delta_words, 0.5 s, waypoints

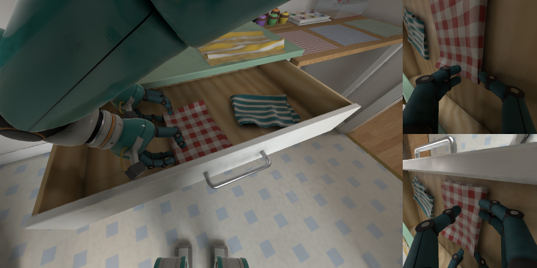R -68 303 164, 55 81 21, -70 58 -41, 31, tips 0 -25 146, 12 24 147, -12 24 147. L -127 318 311, 57 78 26, -75 62 -23, 32, tips 0 25 146, 12 -24 147, -12 -24 147. Base. Head 0 54. Camera 1033, 0 81 58, 100 0 0

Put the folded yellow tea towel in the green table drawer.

R right 25 up 70 away 11 cw 5 tipleft 11 open 6t500497500i500503500m500503500 L left 17 up 74 near 9 tipnear 3 cw 2 tipleft 11 open 6t500503500i500497500m500497500
